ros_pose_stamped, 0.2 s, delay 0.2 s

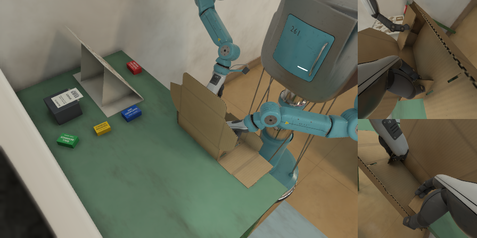R 407 -112 86, -10 -2 -99, 95 28 -10, 62, tips 15 8 124, 21 85 125, 5 86 125. L 483 65 38, 42 18 -89, -41 91 -2, 0, tips 15 -39 124, 21 -50 125, 4 -51 124. Base. Camera 961 472 849, -37 -56 -74, -85 53 2
right_pose: {position: {x: 0.4069, y: -0.1124, z: 0.0859}, orientation: {x: -0.598, y: -0.800, z: 0.039, w: 0.034}}
right_gripper: {position: 0.0623}
right_thumb: {thumb_x: 0.0150, thumb_y: 0.0082, thumb_z: 0.1243}
right_index: {index_x: 0.0210, index_y: 0.0850, index_z: 0.1254}
right_middle: {middle_x: 0.0046, middle_y: 0.0862, middle_z: 0.1247}
left_pose: {position: {x: 0.4827, y: 0.0654, z: 0.0376}, orientation: {x: -0.208, y: 0.950, z: 0.042, w: 0.230}}
left_gripper: {position: 0.0000}
left_thumb: {thumb_x: 0.0150, thumb_y: -0.0386, thumb_z: 0.1237}
left_index: {index_x: 0.0214, index_y: -0.0500, index_z: 0.1250}
left_middle: {middle_x: 0.0040, middle_y: -0.0514, middle_z: 0.1239}
base: {forward: 0.0000, left: 0.0000, turn_left: 0.000}

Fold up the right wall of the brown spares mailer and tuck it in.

right_pose: {position: {x: 0.4035, y: -0.1166, z: 0.0726}, orientation: {x: -0.601, y: -0.798, z: -0.031, w: -0.019}}
right_gripper: {position: 0.0585}
right_thumb: {thumb_x: 0.0151, thumb_y: 0.0083, thumb_z: 0.1243}
right_index: {index_x: 0.0210, index_y: 0.0852, index_z: 0.1254}
right_middle: {middle_x: 0.0036, middle_y: 0.0782, middle_z: 0.1257}
left_pose: {position: {x: 0.4815, y: 0.0660, z: 0.0310}, orientation: {x: -0.206, y: 0.951, z: 0.045, w: 0.224}}
left_thumb: {thumb_x: 0.0185, thumb_y: -0.0650, thumb_z: 0.1112}
left_index: {index_x: 0.0184, index_y: -0.0291, index_z: 0.1133}
left_middle: {middle_x: 0.0043, middle_y: -0.0473, middle_z: 0.1222}
